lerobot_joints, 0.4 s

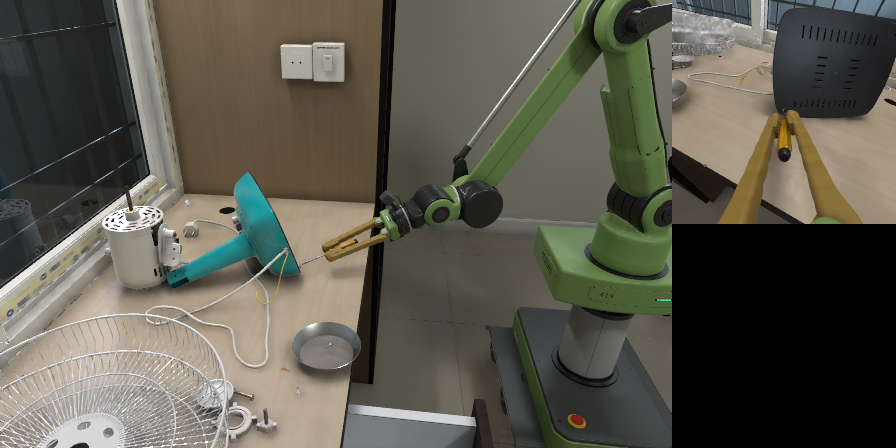R joints 69 28 146 -5 21 165, 338 -780 56, 30 -88 -36, -84 -43 34, 8. Torso joints 14. Camera 1252 -644 606, -88 -12 -46, -13 99 0
{"j1.pos": 68.7, "j2.pos": 28.1, "j3.pos": 145.5, "j4.pos": -5.1, "j5.pos": 21.1, "j6.pos": 165.1, "grip.pos": 8, "t1.pos": 14.4}

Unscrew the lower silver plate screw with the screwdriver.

{"j1.pos": 68.7, "j2.pos": 28.4, "j3.pos": 145.5, "j4.pos": -5.0, "j5.pos": 21.1, "j6.pos": 165.0, "grip.pos": 0, "t1.pos": 14.4}
